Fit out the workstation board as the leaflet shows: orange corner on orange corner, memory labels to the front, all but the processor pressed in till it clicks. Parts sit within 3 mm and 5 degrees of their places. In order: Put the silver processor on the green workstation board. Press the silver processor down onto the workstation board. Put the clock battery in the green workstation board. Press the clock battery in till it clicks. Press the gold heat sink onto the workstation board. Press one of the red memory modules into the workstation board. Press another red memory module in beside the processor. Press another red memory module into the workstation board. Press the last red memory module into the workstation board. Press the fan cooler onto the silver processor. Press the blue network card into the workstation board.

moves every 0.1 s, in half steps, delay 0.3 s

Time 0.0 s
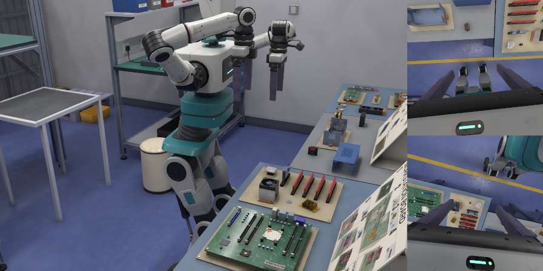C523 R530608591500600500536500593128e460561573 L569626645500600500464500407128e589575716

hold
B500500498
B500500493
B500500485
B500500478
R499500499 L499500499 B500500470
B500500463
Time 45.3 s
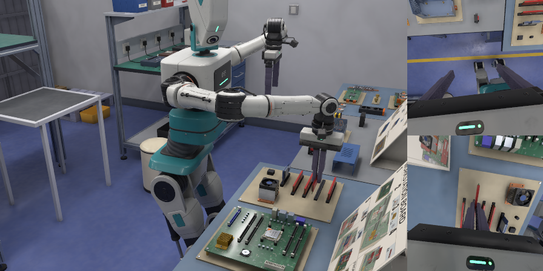C523 R586668537500600500410500544005e512596525 L567626661500600500464500407128e582580731

R449490405
R448492404
R448496407
R448500407
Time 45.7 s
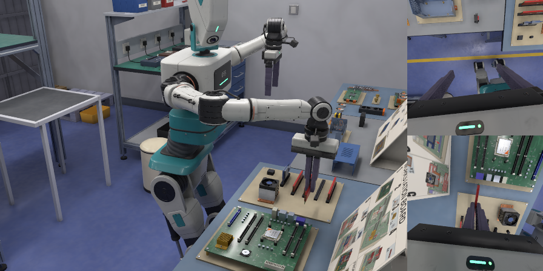C523 R575665517499600500410499544005e500596519 L567626661500600500464500407128e582580731

R448506407
R451516409
R455526416e480506495
R467534439
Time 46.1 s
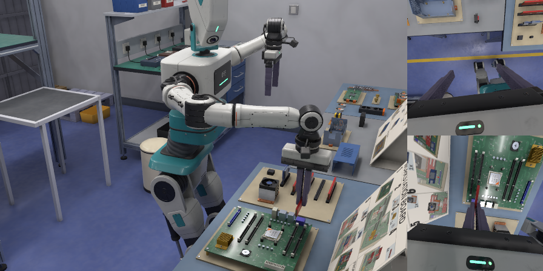C523 R564665496499600500410499544005e492597515 L567626661500600500464500407128e582580731

R481538465
R491536486
R498524496
hold
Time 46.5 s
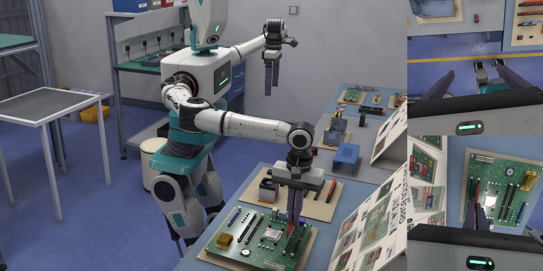C523 R556672483499600500410499544005e489600515 L567626661500600500464500407128e582580731

R501502501
hold
hold
R500502500
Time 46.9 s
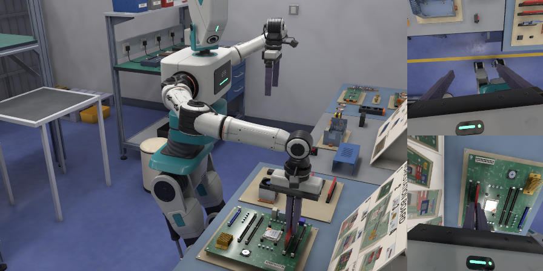C523 R556675482499600500410499544005e489601515 L567626661500600500464500407128e582580731

R500504500
R500514500
R500522500
R500524500
R500528500
R500530500
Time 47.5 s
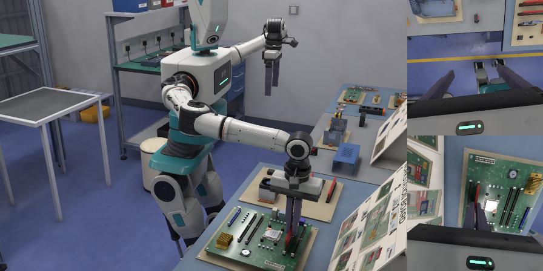C523 R556676482499600500410499544005e489601515 L567626661500600500464500407128e582580731

R500534500
hold
hold
hold
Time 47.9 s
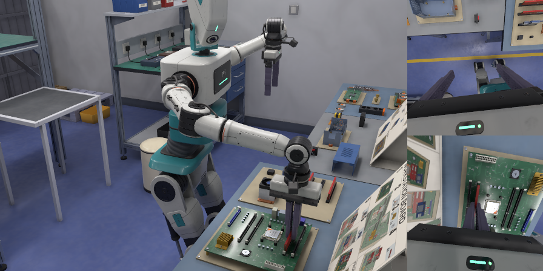C523 R556679482500600499410500544005e490603515 L567626661500600500464500407128e582580731

R500514500
R500502500500500500510
R500500500500500500508
hold
hold
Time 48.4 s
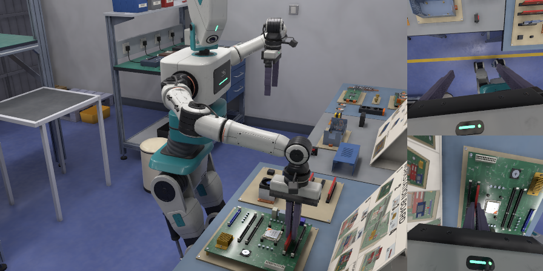C523 R556679482499600500410500545005e489603515 L567626661500600500464500407128e582580731

R500496500
R500486500
R500472500
R504450504
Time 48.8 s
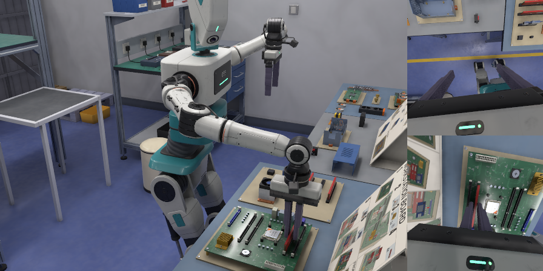C523 R556679482499600500410500544013e489603515 L567626661500600500464500407128e582580731

R509432511500500500507
R524432533
R537442554
R549460571
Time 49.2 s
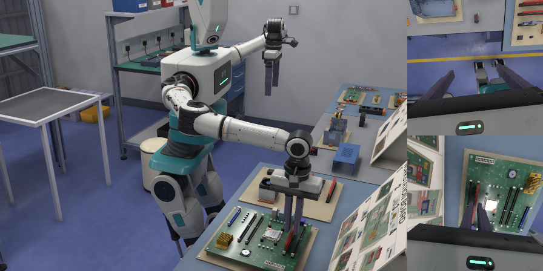C523 R556673483500600500411500545013e489601514 L567626661500600500464500407128e582580731

R557476579e541478514
R559488583e547482517
R560496585
R560502585
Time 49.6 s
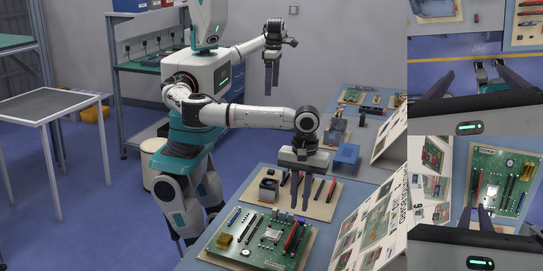C523 R565660496500600499410500545020e495595517 L567626661500600500464500407128e582580731

R560506585
R558510585
R558514585
R560516585
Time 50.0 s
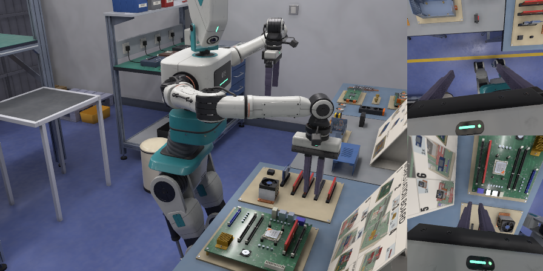C523 R578659514499600499410500545020e506593522 L567626661500600500464500407128e582580731

R560518582
R557522582
R557526582
R554534576501500499500
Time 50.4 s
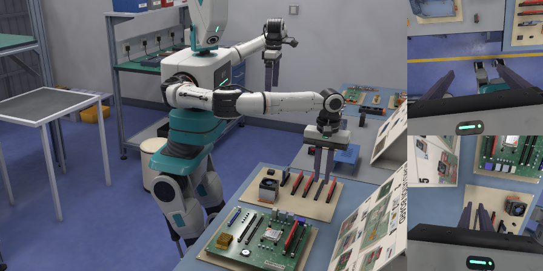C523 R590662530499600499410500545020e515594527 L567626661500600500464500407128e582580731

R548538565
R532540544
R518536525
R506528508
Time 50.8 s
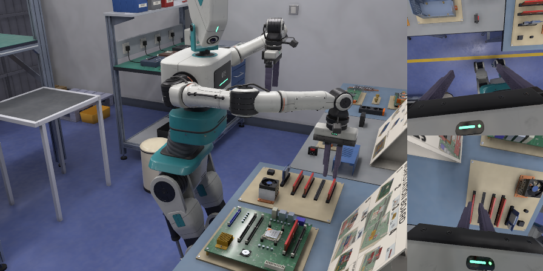C523 R603669550499600500411499545020e531598541 L567626661500600500464500407128e582580731

R501520501
hold
hold
hold
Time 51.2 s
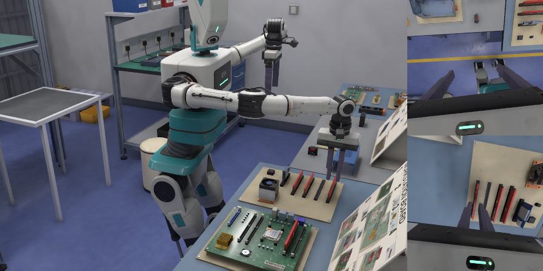C523 R607675554499600500410499545020e533601544 L567626661500600500464500407128e582580731

hold
R501510499
R500520497
R499532499
R500536500
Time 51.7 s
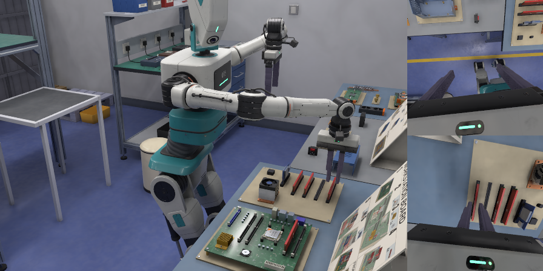C523 R607676554500600500410500545020e533602543 L567626661500600500464500407128e582580731

R500530500
R500516500
hold
hold
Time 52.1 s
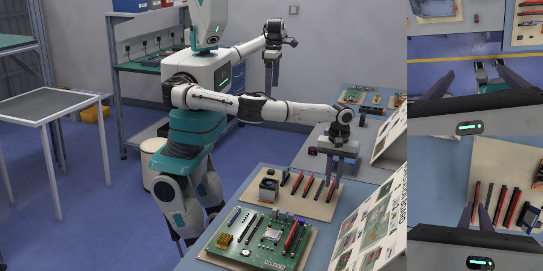C523 R606682554500600500410500545020e533605544 L567626661500600500464500407128e582580731

R500500500
R500500500500502500480
hold
hold
hold
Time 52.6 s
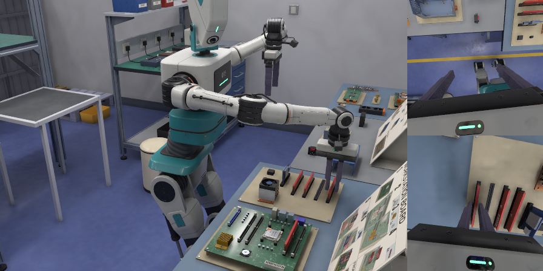C523 R606684554500600500410500545020e533606544 L567626661500600500464500407128e582580731

hold
hold
R500494500
R500480500
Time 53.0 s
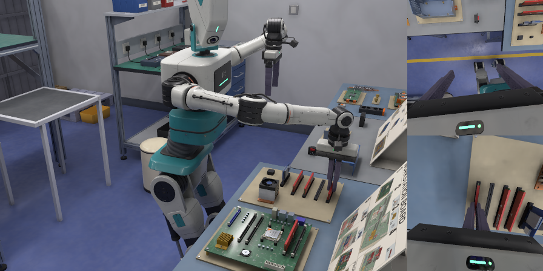C523 R606684554500600500411500545005e533606544 L567626661500600500464500407128e582580731

R496466493
R488454481500500500500
R475450460
R461454436
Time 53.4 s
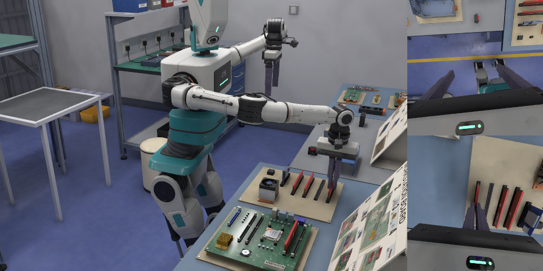C523 R606681554500600500411500545005e532604543 L567626661500600500464500407128e582580731

R450460419
R447466414e446476452
R445474412
R445478410
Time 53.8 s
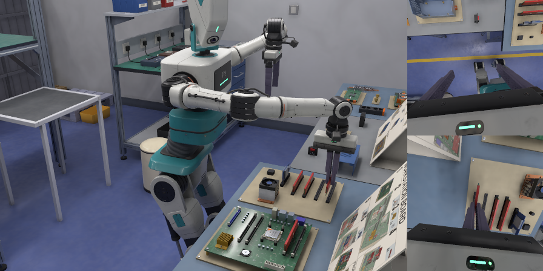C523 R598671541500600500411500545005e524599534 L567626661500600500464500407128e582580731

R445484410
R445486410
R445490410
R444492408
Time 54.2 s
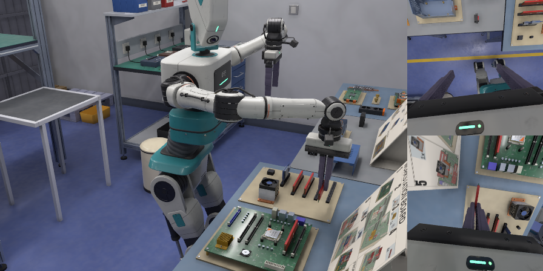C523 R587666521500600500411500545005e512596525 L567626661500600500464500407128e582580731

R444496408
R444502408
R445512410
R447522414
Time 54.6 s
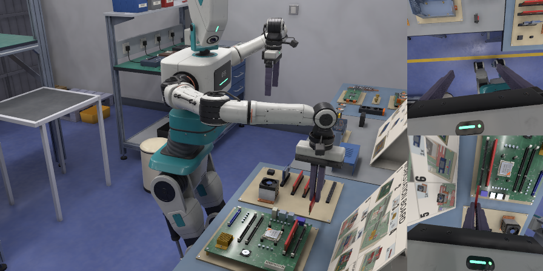C523 R574664501500600501411500545005e502596519 L567626661500600500464500407128e582580731

R456530428
R472538451
R485538475
R495530490
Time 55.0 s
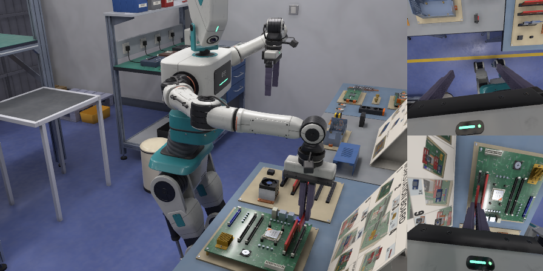C523 R564667485500600501411499545005e497598517 L567626661500600500464500407128e582580731

R500518497
hold
hold
hold
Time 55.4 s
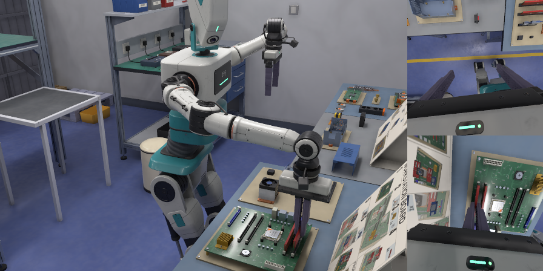C523 R561675480500600500411500545005e497602517 L567626661500600500464500407128e582580731

R499500501500498500500
R499502501
R499512501
R497522500
R500526500
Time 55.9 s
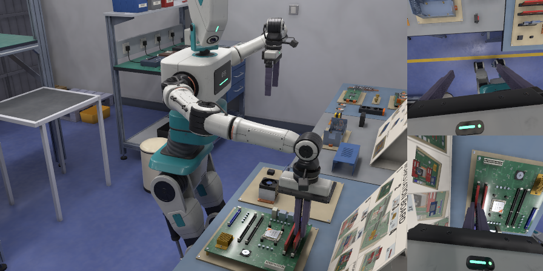C523 R561675480500600500410500545005e496602517 L567626661500600500464500407128e582580731

R500530500
R500530500
R500534500
R499528501
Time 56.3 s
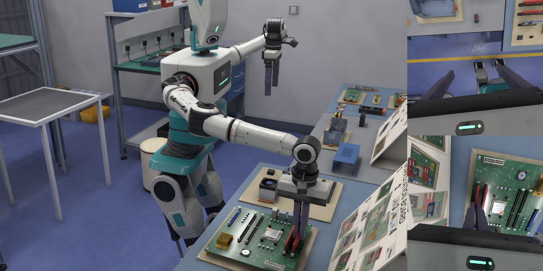C523 R561678480500600500410500544005e496604517 L567626661500600500464500407128e582580731

hold
hold
hold
R500514500
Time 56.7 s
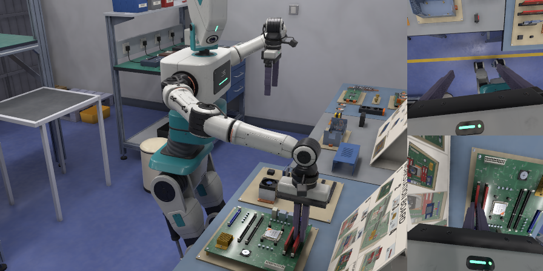C523 R561679480500600499410501545005e497604517 L567626661500600500464500407128e582580731

R500502500501500501510
R500500500500500500508
hold
hold
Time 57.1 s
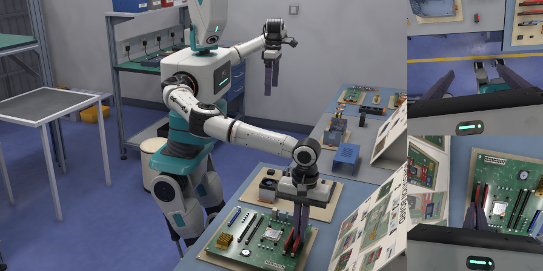C523 R561679480500600500410500545005e497604517 L567626661500600500464500407128e582580731

hold
hold
R500496500
R500486500
